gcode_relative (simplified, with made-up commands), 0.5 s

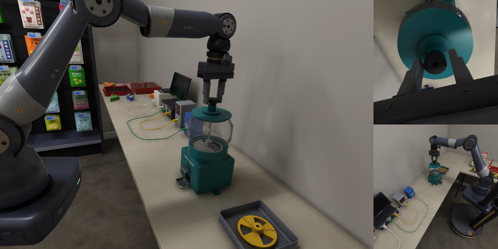R 598 201 324, -1 1 -100, -93 -38 0, 42. Camera 439 -480 518, 10 92 -39, 99 -9 5

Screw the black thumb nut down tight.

G91 G1 X0.3 Y0.1 Z-0.2 A-0.2 B-0.4 C59.7 S42.3
